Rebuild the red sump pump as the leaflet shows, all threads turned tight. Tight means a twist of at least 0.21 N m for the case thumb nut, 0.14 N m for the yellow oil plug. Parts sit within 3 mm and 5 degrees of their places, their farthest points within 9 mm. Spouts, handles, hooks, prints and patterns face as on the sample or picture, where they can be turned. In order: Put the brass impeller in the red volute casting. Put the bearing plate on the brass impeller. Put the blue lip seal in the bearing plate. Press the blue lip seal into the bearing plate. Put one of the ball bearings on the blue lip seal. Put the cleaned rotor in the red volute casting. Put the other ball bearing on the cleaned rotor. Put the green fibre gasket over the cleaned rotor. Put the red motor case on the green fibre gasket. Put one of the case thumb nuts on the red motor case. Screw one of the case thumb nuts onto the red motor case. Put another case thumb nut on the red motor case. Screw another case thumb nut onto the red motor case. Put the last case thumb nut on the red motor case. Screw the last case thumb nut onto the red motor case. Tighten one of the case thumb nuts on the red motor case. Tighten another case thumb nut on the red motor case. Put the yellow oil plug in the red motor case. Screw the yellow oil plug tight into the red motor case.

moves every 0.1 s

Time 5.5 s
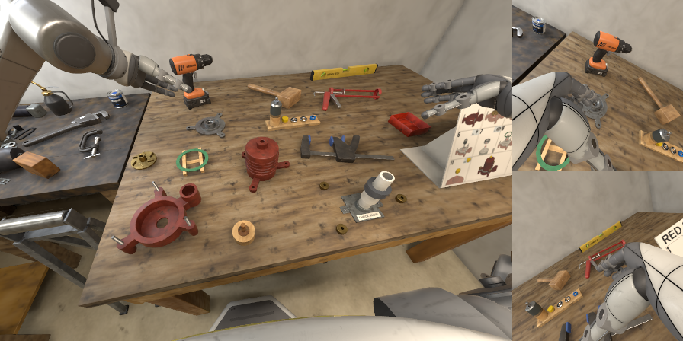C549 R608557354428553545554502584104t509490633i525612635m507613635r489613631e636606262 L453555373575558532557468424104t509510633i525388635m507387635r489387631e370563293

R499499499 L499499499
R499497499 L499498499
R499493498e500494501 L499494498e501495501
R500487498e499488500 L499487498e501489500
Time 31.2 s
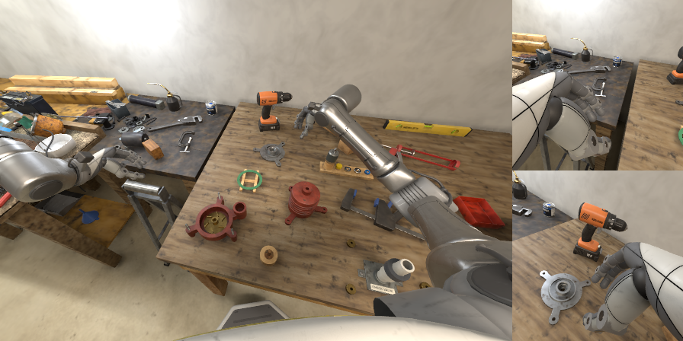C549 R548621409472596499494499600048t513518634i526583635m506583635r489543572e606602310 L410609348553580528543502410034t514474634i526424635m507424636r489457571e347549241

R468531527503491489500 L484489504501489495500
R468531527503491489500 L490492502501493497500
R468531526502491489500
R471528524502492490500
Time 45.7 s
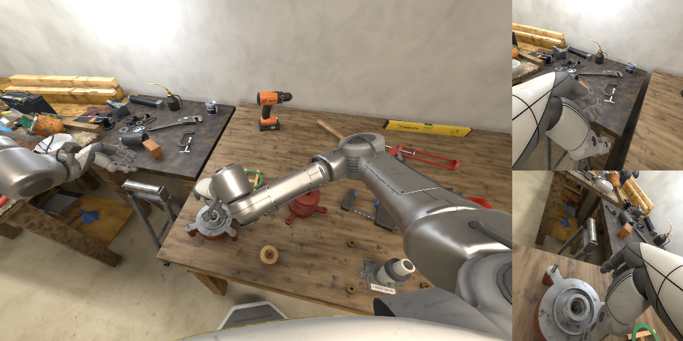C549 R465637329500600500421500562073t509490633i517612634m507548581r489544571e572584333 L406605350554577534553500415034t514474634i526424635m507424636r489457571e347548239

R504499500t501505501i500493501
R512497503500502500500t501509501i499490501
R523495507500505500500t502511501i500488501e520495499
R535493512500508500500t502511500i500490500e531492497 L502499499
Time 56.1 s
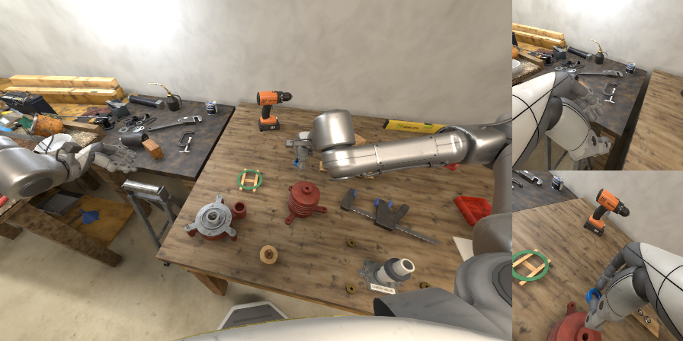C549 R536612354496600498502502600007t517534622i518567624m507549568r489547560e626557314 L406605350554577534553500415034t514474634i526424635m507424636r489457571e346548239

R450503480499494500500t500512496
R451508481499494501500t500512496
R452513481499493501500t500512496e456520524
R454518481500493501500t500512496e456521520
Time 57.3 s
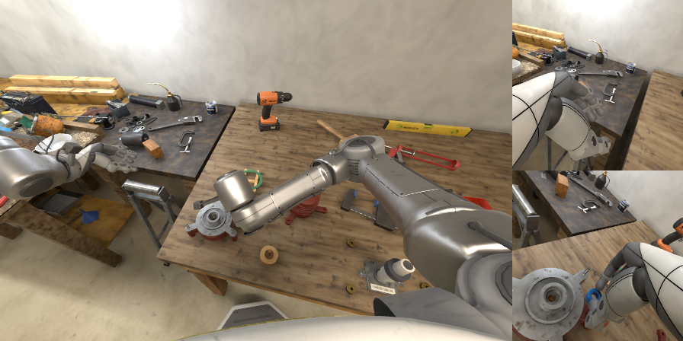C549 R475639333495600495475503597007t517534622i518567624m507549568r489547560e571587333 L406606350554577534553500415034t514474634i526424635m507424636r489457571e347548239

R472520488500496501500t500512496
R480515491499497501500t500512496
R488508494500498501500t500512496
R495503497t500512496
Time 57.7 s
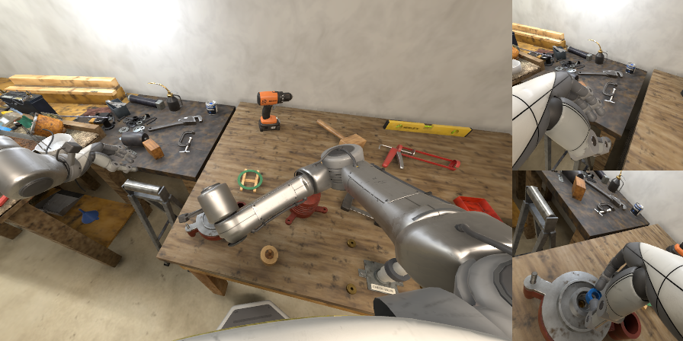C549 R465646329495600495470504595007t517534622i518567624m507549568r489547560e562592331 L406605350554577534553500415034t514474634i526424635m507424636r489457571e347548239

Rt500512496
Rt500512496
Rt500512496
Rt500512496
Rt500512496
R502499499t500512496
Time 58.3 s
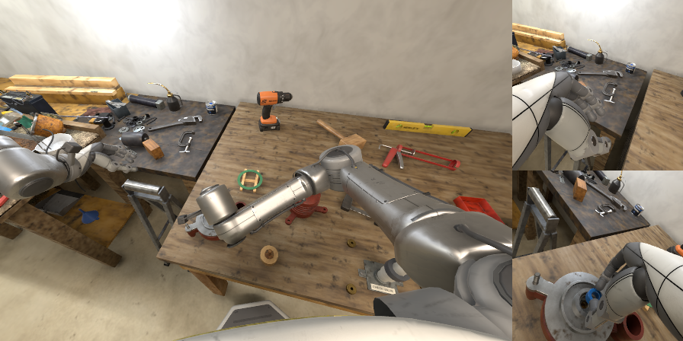C549 R465647329494600495470503595007t517534622i518567624m507549568r489547560e562592331 L406605350554577534553500415034t514474634i526424635m507424636r489457571e347548239

R503500499t500512496
Rt500512496
Rt500511496
Rt500511496
Rt500512496
R501501499500500499500t500512496
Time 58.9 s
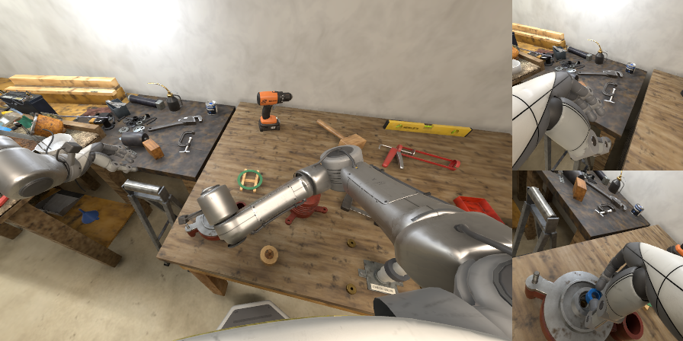C549 R465647329494600495470503595007t517534622i518567624m507549568r489547560e562592331 L406605350554577534553500415034t514474634i526424635m507424636r489457571e347548239

R500504499501500498500t500512496
R500507499502500498500t500512496
R501508498501500499500t500512496e496500500
R501505499t500512496e498499500
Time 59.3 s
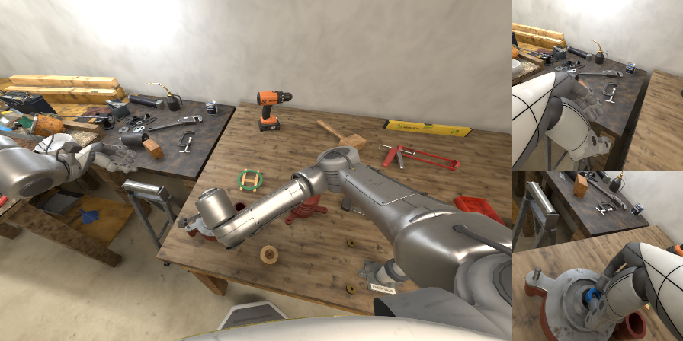C549 R465650329497600496470503595007t517534622i518567624m507549568r489547560e560593330 L406605350554577534553500415034t514474634i526424635m507424636r489457571e347548239

R501501500t500512496
Rt500512496
Rt500512496
Rt500512496
Rt500506498i501493497
Rt500500499i500499500
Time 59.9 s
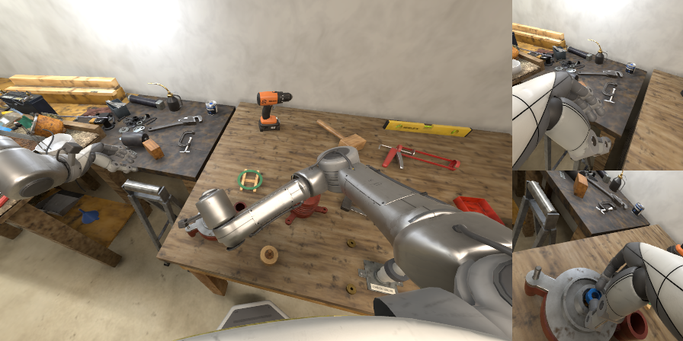C549 R465651329497600496470503595007t517534623i518567624m507549568r489547560e560593330 L406606350554577534553500415034t514474634i526424635m507424636r489457571e347548239

Rt500499500i500501500
Rt500499500
Rt500498500i500502500
Rt499496500i499504500m500499505r500498504
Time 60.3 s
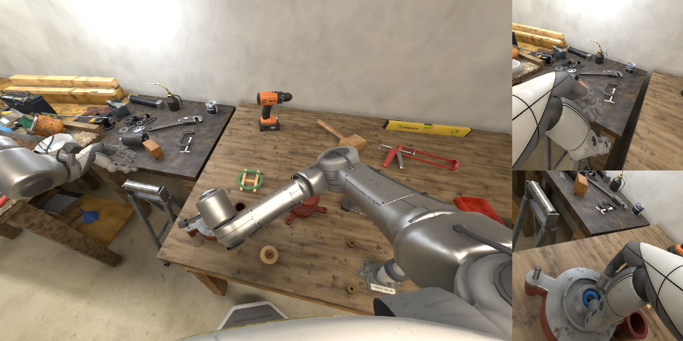C549 R465651329497600496470503595010t517533622i518569624m507549568r489547560e560593330 L406606350554577534553500415034t514474634i526424635m507424636r489457571e347548239

Rt499493500i499507500m500499506r500497507
Rt499491500i499509500m500500506r500498508
Rt498489500i499511499m500500506r500499506
Rt498489502i499511502m500499506r500500504
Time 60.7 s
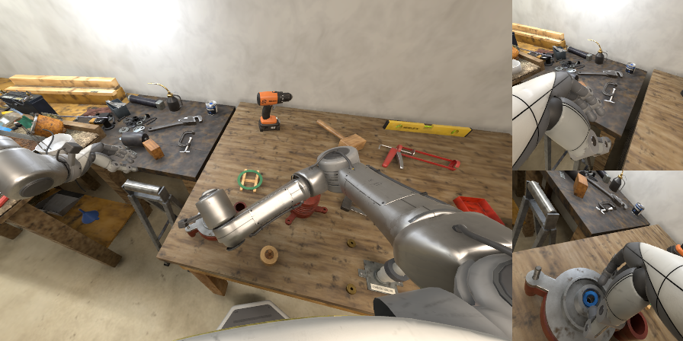C549 R465651329497600496470503595025t515522622i517580624m507548576r489544569e560593330 L406606350554577534553500415034t514474634i526424635m507424636r489457571e347548239

Rt497489506i499511506m500499505
Rt498491507i500509508m500499503r500500502
Ri500505505
hold
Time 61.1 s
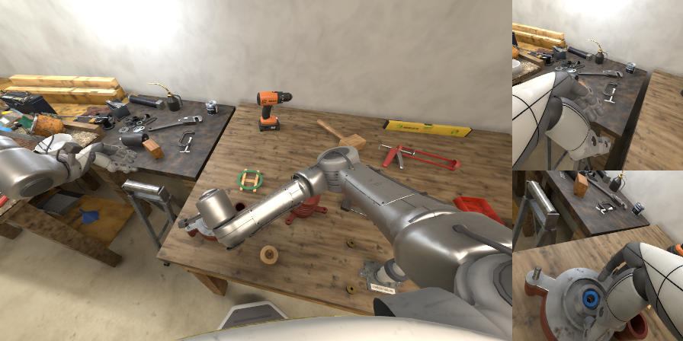C549 R465651329497600496470503595040t513512629i516590631m507547580r489544571e560593330 L406606350554577534553500415034t514474634i526424635m507424636r489457571e347548239

Rt500499501
hold
Rt500499500
hold
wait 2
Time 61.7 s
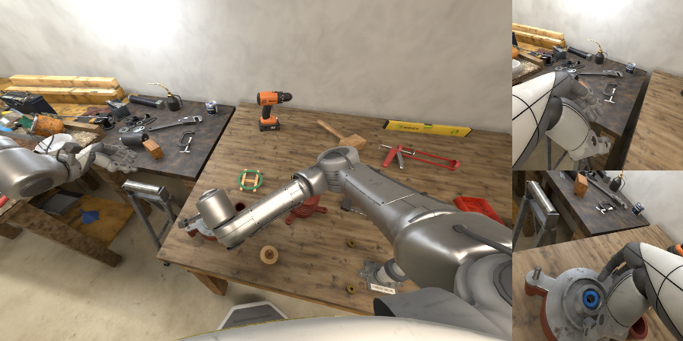C549 R465651329497600496470503595041t512511630i516590631m507547580r489544571e560593330 L406606350554577534553500415034t514474634i526424635m507424636r489457571e347548239

R501495499
R500488500
R498486506501500499500
R494492515502500498500
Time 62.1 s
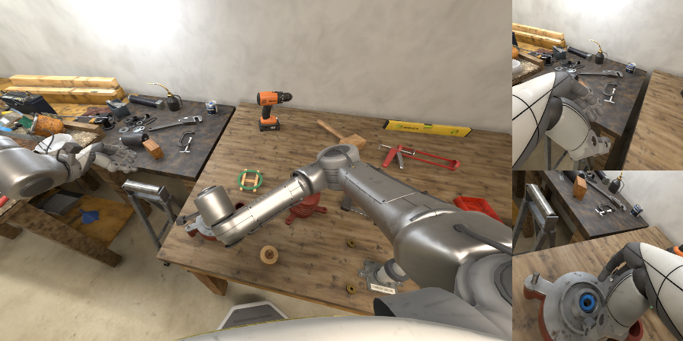C549 R464647330498600497470503595041t512511630i516590631m507547580r489544571e559591331 L406606350554577534553500415034t514474634i526424635m507424636r489457571e347548239

R492498518503500498500
R492500515
R495500510502500500500e494494503
Re496496502
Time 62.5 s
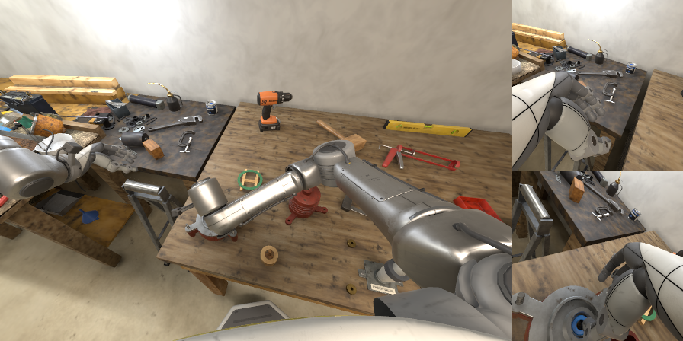C549 R461647337500600500470500595041t512511630i516590631m507547580r489544571e556589332 L406606350554577534553500415034t514474634i526424635m507424636r489457571e347548239

hold
R502499499500500500500
hold
hold
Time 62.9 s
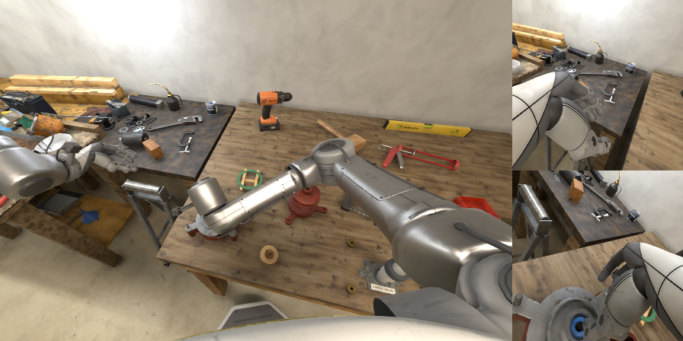C549 R461647338500600500470500595041t512511630i516590631m507547580r489544571e556588333 L406605350554577534553500415034t514474634i526424635m507424636r489457571e347548239

R499504497
R497507496
R499507498
R501505500
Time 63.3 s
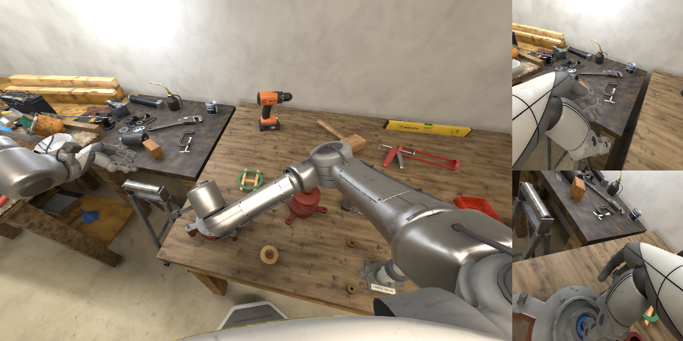C549 R460650337500600500470500596041t512511630i516590631m507547580r489544571e555590332 L406605350554577534553500415034t514474634i526424635m507424636r489457571e347548239

R504504502
R505502503
R504501501
R502500499
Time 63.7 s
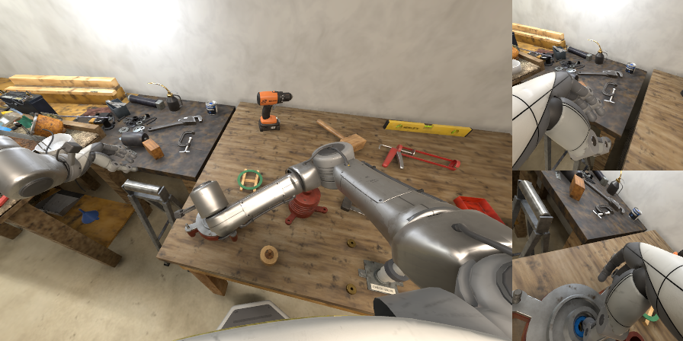C549 R461651338500600500470500595041t512511630i516590631m507547580r489544571e556591331 L406605350554577534553500415034t514474634i526424635m507424636r489457571e347548239

hold
R499499499
hold
R502499499
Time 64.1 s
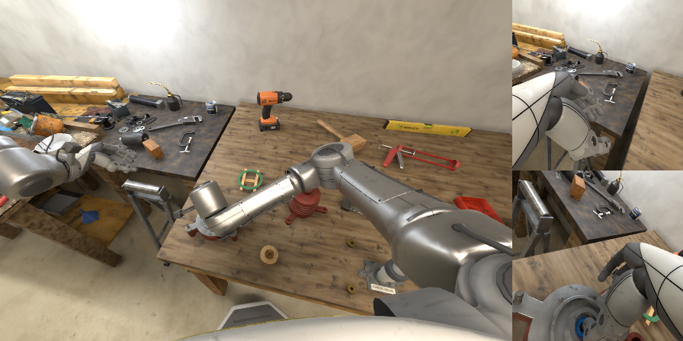C549 R461651338500600500470500595041t512511630i516590631m507547580r489544571e556591331 L406605350554577534553500415034t514474634i526424635m507424636r489457571e347548239

hold
hold
hold
hold
R501504499
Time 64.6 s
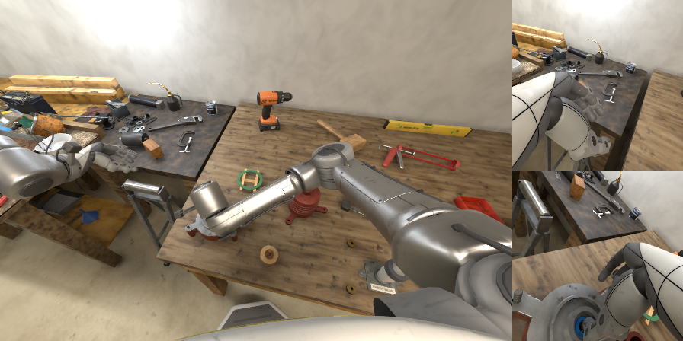C549 R461651338500600500470500595041t512511630i516590631m507547580r489544571e556591331 L406605350554577534553500415034t514474634i526424635m507424636r489457571e347548239

R501508499
R501509499
R501508499
R501510498
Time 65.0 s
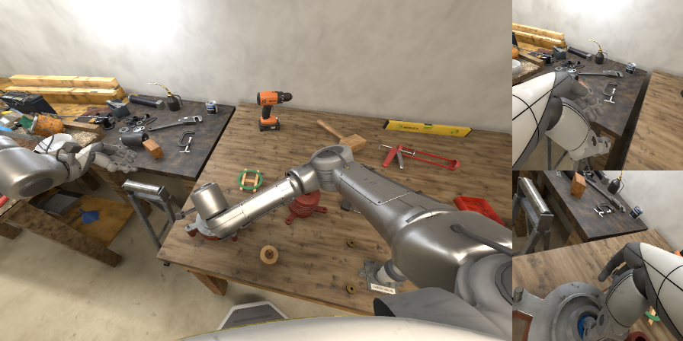C549 R461654338500600500470500595040t513512629i516590631m507547580r489544571e556592331 L406605350554577534553500415034t514474634i526424635m507424636r489457571e347548240

R501512498e498504498
R501512499t500498501
Rt499497501
Rt499496502
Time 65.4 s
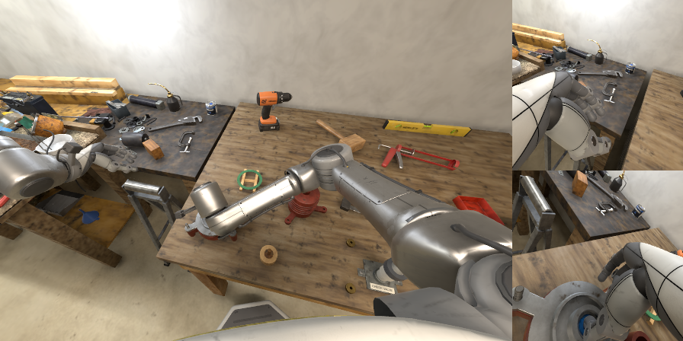C549 R460654339501600498470502595039t513513629i516590631m507547580r489544571e555592332 L406606350554577534553500415034t514474634i526424635m507424636r489457571e347548240

hold
R502511498t499496502
R502513498t499496502
R502515498
Rt499495502
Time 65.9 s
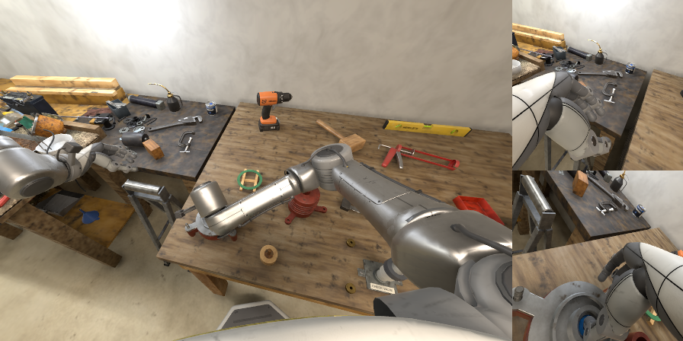C549 R460654339501600498470503595039t513513629i516590631m507547580r489544571e555592332 L406605350554577534553500415034t514474634i526424635m507424636r489457571e346548241

hold
Rt499494502
hold
R502514498t499493502
R502509498t499493503
R502504498
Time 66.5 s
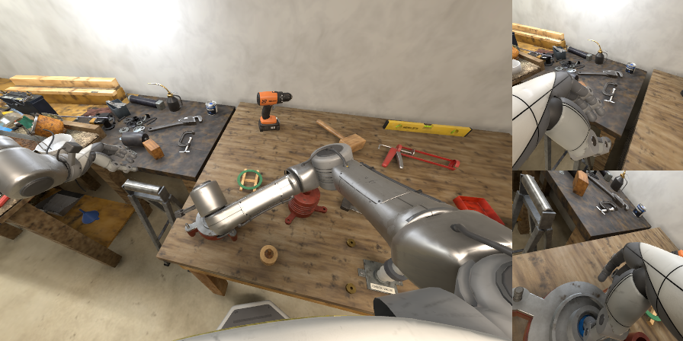C549 R460654339501600497470503595040t513512630i516590631m507547580r489544571e555591332 L406605350554577534553500415034t514474634i526424635m507424636r489457571e347548240

R501501497503497502500
R500500496503493501500
R499499495502489501500
R499495495502488501500t499495500e505490505
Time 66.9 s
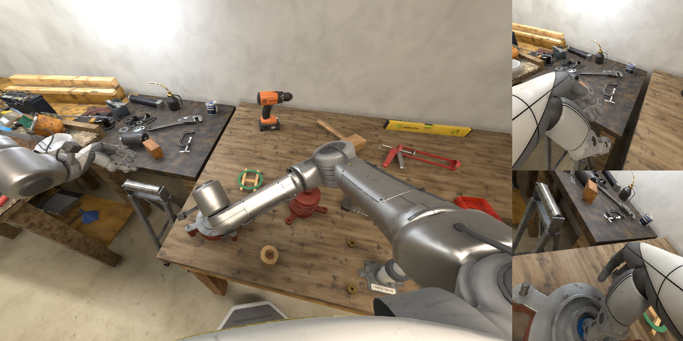C549 R460653337501600499458501591042t512510632i516590631m507547580r489544571e557590332 L406605350554577534553500415034t514474634i526424635m507424636r489457571e347548239

R501487496502492501500t499494499e504487506
R503479496t499496498e503487505
R506475491t500502498e503488505
R508477487500500500500t501505499
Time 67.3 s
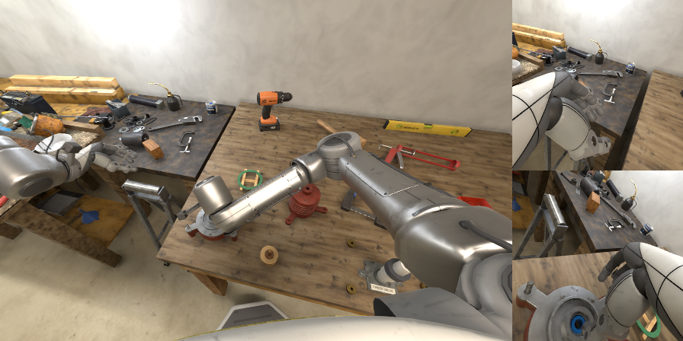C549 R461644335500600500454500589045t512507630i516590631m507547580r489544571e559584334 L406605350554577534553500415034t514474634i526424635m507424636r489457571e347547239

R508482488
R506487492
R504494496
R502498498
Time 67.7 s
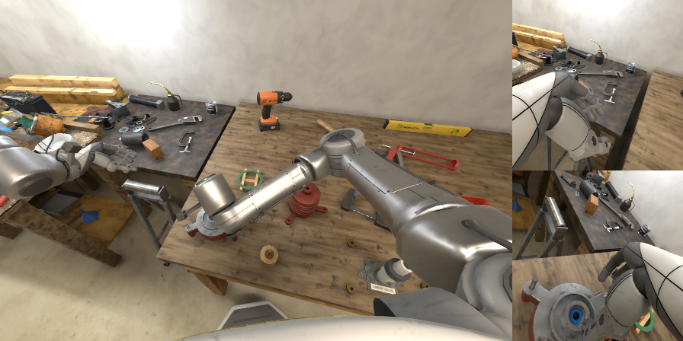C549 R463640332500600500454500589041t512511630i516590631m507547580r489544571e560582335 L406605350554577534553500415034t514474634i526424635m507424636r489457571e347548239

hold
hold
R510498503500502500500t500502498i500498498
R521495507500505500500t501505495i500495495
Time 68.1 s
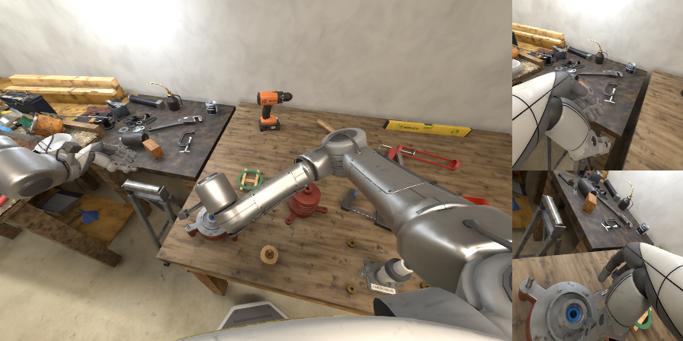C549 R464639333500600500455500590041t513511630i516590631m507547580r489544571e562582335 L406605350554577534553500415034t514474634i526424635m507424636r489457571e347548239

R534493511500508500500t502508492i500492492e527494501
R543491515500511500500t501504495i500496495e535492500
R548490517500512500500t501503497i500496497e539492498
R548490517500513500500i500497499e540492496
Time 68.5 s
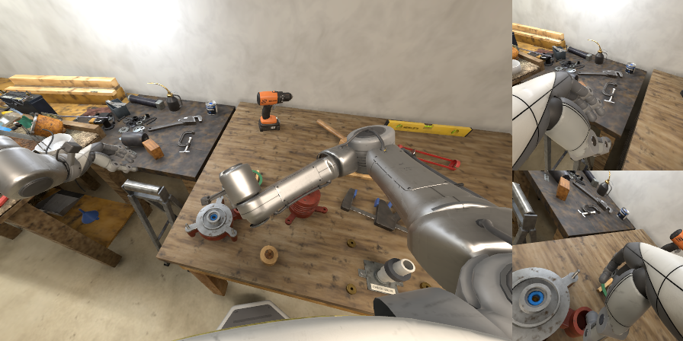C549 R484635340499600500472500596030t514518623i516582624m507547580r489544571e576580335 L406605350554577534553500415034t514474634i526424635m507424636r489457571e347548239

R549490518500513500500t500502499e540490494
R549490518500513499500t500502500e540490492
R549491518500512499500t501503500e539489490
R549492517500512499500t500505500i501494499m500500499r500500499e538487489
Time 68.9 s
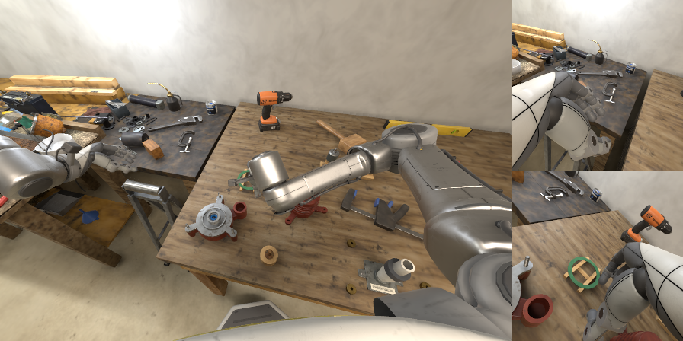C549 R502632347499600500488500599027t515520623i517580623m507547580r489544571e595575331 L406605350554577534553500415034t514474634i526424635m507424636r489457571e347548239

R550494518500513499500t500500499i500499500m500500501r500499500e537487487
R550496518500513500500t500500499i500498500e536489484
R549497518500513500500t500499500i500503501m500500501r500500501e535489483
R549499518500513499500e532488483
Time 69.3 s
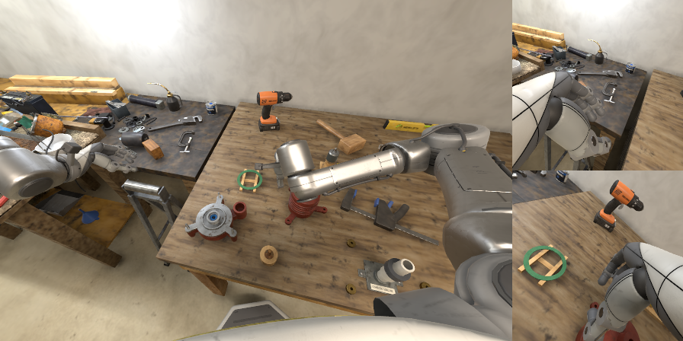C549 R524630355499600500508501600025t515521622i517578623m507547581r489543571e611570323 L406605350554577534553500415034t514474634i526424635m507424636r489457571e347548239

R550499518500513499500i500502500e530487482
R550499518501512500500e528487481
R550500518501512500500
R549499518500513500500
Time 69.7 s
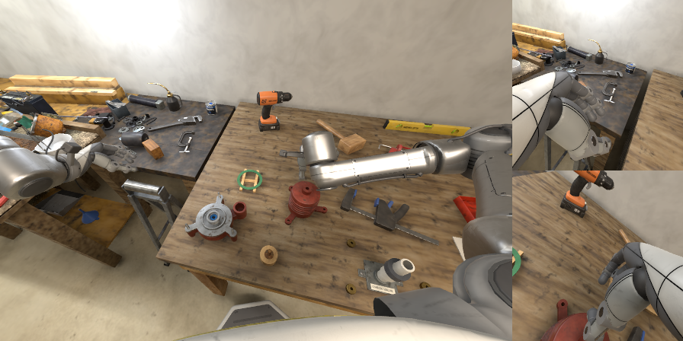C549 R548630364499600500529500596026t515521622i517580623m507547581r489544572e624564314 L406605350554577534553500415034t514474634i526424635m507424636r489457571e346548239

R550499518500513499500
R550500517500512499500e517488484
R550502518501513500500e515489485
R549505518501513500500e512493487
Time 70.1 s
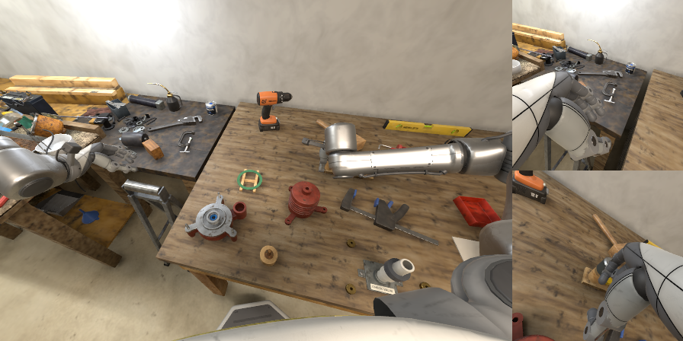C549 R570631372499600500547500588026t515521622i517580623m507547581r489544572e633559306 L406605350554577534553500415034t514474634i526424635m507424636r489457571e346548239

R548509517500513500500e510495489
R547511517500513500500
R547515517501512499500
R546517516501512499500
